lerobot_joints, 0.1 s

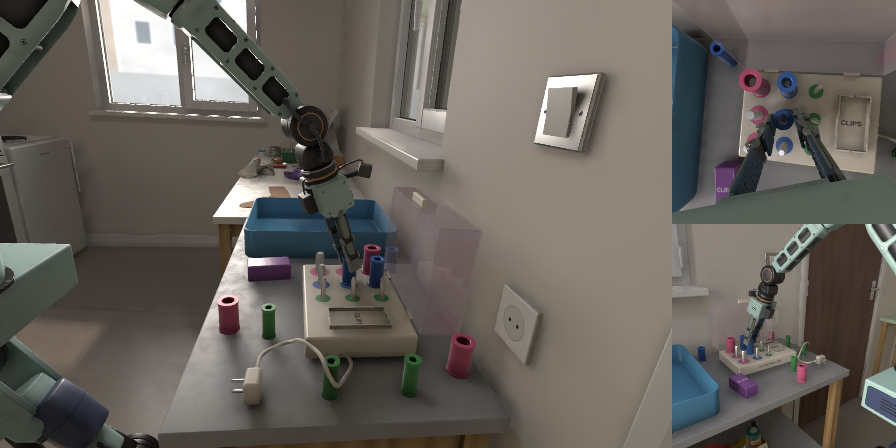R joints -21 32 -1 100 2 26 -2, 599 212 110, 34 14 -93, 35 -94 -1, 31. Torso joints 300. Base. Camera 504 -469 415, 9 94 -32, 100 -8 5
{"j1.pos": -20.7, "j2.pos": 32.4, "j3.pos": -0.7, "j4.pos": 99.8, "j5.pos": 2.0, "j6.pos": 26.2, "j7.pos": -1.6, "grip.pos": 22, "t1.pos": 299.7, "forward.pos": 0.0, "left.pos": 0.0, "turn_left.pos": 0.0}

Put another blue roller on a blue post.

{"j1.pos": -20.5, "j2.pos": 32.8, "j3.pos": -0.5, "j4.pos": 99.9, "j5.pos": 2.1, "j6.pos": 25.8, "j7.pos": -1.7, "grip.pos": 18, "t1.pos": 299.7, "forward.pos": -0.2, "left.pos": 0.1, "turn_left.pos": 0.0}
